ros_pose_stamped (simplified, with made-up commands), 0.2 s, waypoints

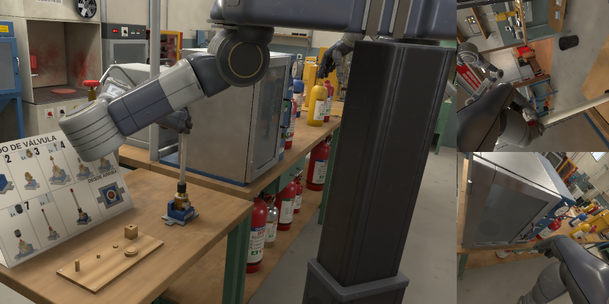R 499 -319 454, 0 0 -100, 100 0 0, 96, tips 15 -12 123, 21 106 124, 4 106 125, -13 107 122, -28 104 102. L 430 212 296, 63 -61 -48, 70 71 2, 3, tips 18 -30 124, 17 -53 126, 6 -45 63, -10 -43 56, -22 -42 51. Base. Camera -598 495 596, 88 -36 -32, -36 -93 8
right_pose: {position: {x: 0.4987, y: -0.3193, z: 0.4538}, orientation: {x: -0.707, y: -0.707, z: 0.000, w: 0.001}}
right_gripper: {position: 0.0960}
right_thumb: {thumb_x: 0.0149, thumb_y: -0.0120, thumb_z: 0.1231}
right_index: {index_x: 0.0211, index_y: 0.1056, index_z: 0.1242}
right_middle: {middle_x: 0.0039, middle_y: 0.1063, middle_z: 0.1253}
right_ring: {ring_x: -0.0126, ring_y: 0.1067, ring_z: 0.1216}
right_little: {little_x: -0.0281, little_y: 0.1044, little_z: 0.1022}
left_pose: {position: {x: 0.4301, y: 0.2120, z: 0.2956}, orientation: {x: 0.331, y: 0.795, z: -0.184, w: 0.474}}
left_gripper: {position: 0.0034}
left_thumb: {thumb_x: 0.0182, thumb_y: -0.0303, thumb_z: 0.1244}
left_index: {index_x: 0.0171, index_y: -0.0527, index_z: 0.1257}
left_middle: {middle_x: 0.0065, middle_y: -0.0447, middle_z: 0.0627}
left_ring: {ring_x: -0.0100, ring_y: -0.0433, ring_z: 0.0558}
left_little: {little_x: -0.0218, little_y: -0.0416, little_z: 0.0512}
base: {forward: 0.0000, left: 0.0000, turn_left: 0.000}

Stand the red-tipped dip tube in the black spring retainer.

right_pose: {position: {x: 0.4989, y: -0.3192, z: 0.4537}, orientation: {x: -0.707, y: -0.707, z: 0.000, w: 0.001}}
left_pose: {position: {x: 0.4310, y: 0.2136, z: 0.2913}, orientation: {x: 0.327, y: 0.796, z: -0.190, w: 0.473}}
left_gripper: {position: 0.0000}
left_thumb: {thumb_x: 0.0182, thumb_y: -0.0393, thumb_z: 0.1222}
left_index: {index_x: 0.0184, index_y: -0.0433, index_z: 0.1223}
left_ring: {ring_x: -0.0101, ring_y: -0.0436, ring_z: 0.0556}
left_little: {little_x: -0.0214, little_y: -0.0416, little_z: 0.0512}
